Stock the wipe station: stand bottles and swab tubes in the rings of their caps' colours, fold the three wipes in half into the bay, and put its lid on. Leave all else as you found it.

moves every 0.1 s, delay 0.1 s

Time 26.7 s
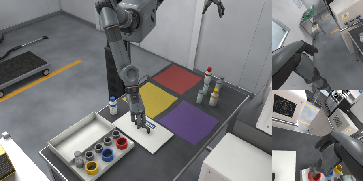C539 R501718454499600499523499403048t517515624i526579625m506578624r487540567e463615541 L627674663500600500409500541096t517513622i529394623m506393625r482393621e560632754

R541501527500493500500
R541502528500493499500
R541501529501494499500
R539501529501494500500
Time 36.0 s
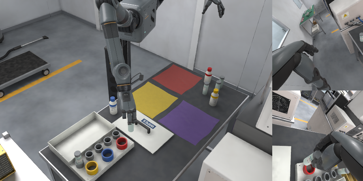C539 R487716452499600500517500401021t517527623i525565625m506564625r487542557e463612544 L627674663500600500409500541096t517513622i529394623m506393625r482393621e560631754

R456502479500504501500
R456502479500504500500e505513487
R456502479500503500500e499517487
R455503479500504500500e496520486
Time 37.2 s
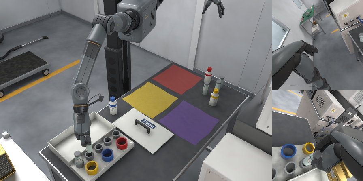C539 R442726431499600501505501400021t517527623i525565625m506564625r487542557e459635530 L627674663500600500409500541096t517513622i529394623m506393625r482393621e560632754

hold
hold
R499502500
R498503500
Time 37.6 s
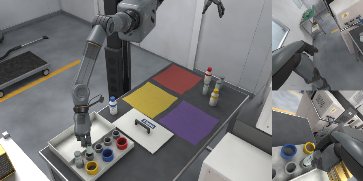C539 R442727431499600501505501400021t517527623i525565625m506564625r487542557e458635530 L627674664500600500409500541096t517513622i529394623m506393625r482393621e560632754

R498504500500500499500
R498505500
R498505500
R498503499
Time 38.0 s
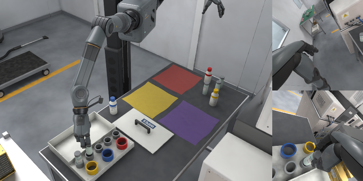C539 R441729431500600501505501400021t517527623i525565625m506564625r487542557e457637530 L627674663500600500409500541096t517513622i529394623m506393625r482393621e560632754

hold
R500500500
hold
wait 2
R500502500
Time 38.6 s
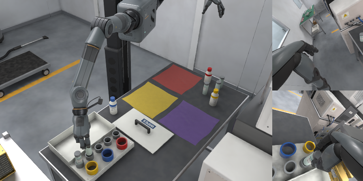C539 R441730431500600501505501400021t517527623i525565625m506564625r487542557e457638530 L627674664500600500409500541096t517513622i529394623m506393625r482393621e560632754

R501504500
R501506500
R500506500
R500505500
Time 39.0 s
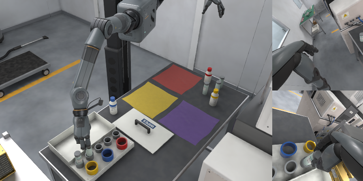C539 R441732431500600501505501400021t517527623i525565625m506564625r487542557e456639529 L627674663500600500409500541096t517513622i529394623m506393625r482393621e560632754

R500504499
R500505500
R500506500
R500505500
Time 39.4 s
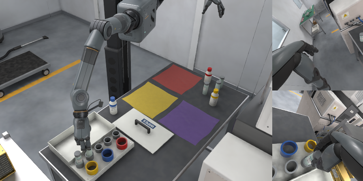C539 R441734431500600501505501400021t517527623i525565625m506564625r487542557e455641529 L627674663500600500409500541096t517513622i529394623m506393625r482393621e560632754

R500505500
R500505500
R500505500
R500505500
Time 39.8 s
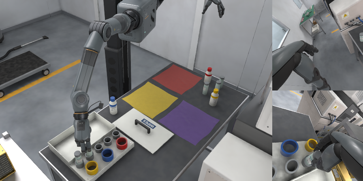C539 R441737431500600501505501400021t517527623i525565625m506564625r487542557e454643529 L627674663500600500409500541096t517513622i529394623m506393625r482393621e560632754

R500505500
R500500500
hold
hold
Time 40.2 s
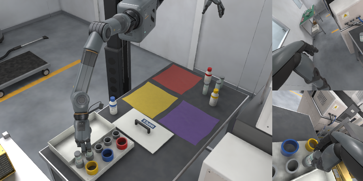C539 R441737431500600501505501400021t517527623i525564625m506563625r487542557e454643529 L627674664500600500409500541096t517513622i529394623m506393625r482393621e560632754

hold
hold
R500500501
Rt501509498r500501500
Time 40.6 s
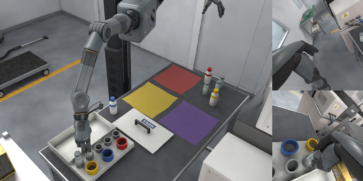C539 R441737431500600501505501400021t517527623i525564625m506563625r487542557e454643529 L627674664500600500409500541096t517513622i529394623m506393625r482393621e560632754

Rt500503499i500498499m500499499
Rt500499500i500501500m500501500r500499500
Rt500499500r500499500
Rt500499500i500502500m500502500
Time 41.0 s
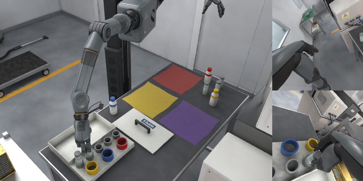C539 R441737431500600501505501400023t516525623i525566625m506564625r487542557e454643529 L627674663500600500409500541096t517513622i529394623m506393625r482393621e560632754

Rt500498500i500502500m500503500
Rt500495500i501506500m500506500r500500501
Rt500491500i501510500m500511500r500499505
Rt500494500m500509500r500498506
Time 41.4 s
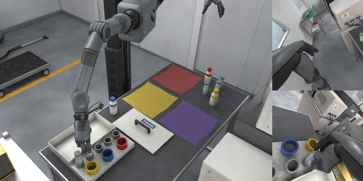C539 R441737431500600501505501400032t516522623i526570625m506569625r487542557e454643529 L627674663500600500409500541096t517513622i529394623m506393625r482393621e560632754

Rr500499506
Rr500500505
hold
Rr500500502
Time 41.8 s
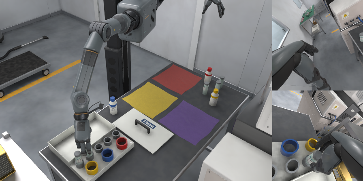C539 R441737431500600501505501400043t516517623i526577625m506577625r487540566e454643529 L627674663500600500409500541096t517513622i529394623m506393625r482393621e560632754

hold
Rr500500501
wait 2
R500490500t501498500i500502500m500502500
R500480500
R500469501m500502500
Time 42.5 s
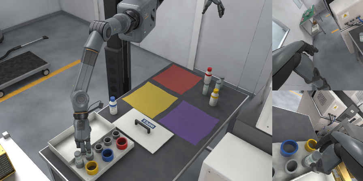C539 R441733430500600501505501400046t517516623i526578625m506578625r487540567e456640529 L627674663500600500409500541096t517513622i529394623m506393625r482393621e560632754

R503462502
R514462506500498499500
R525468511500496499500
R536481515500494500500
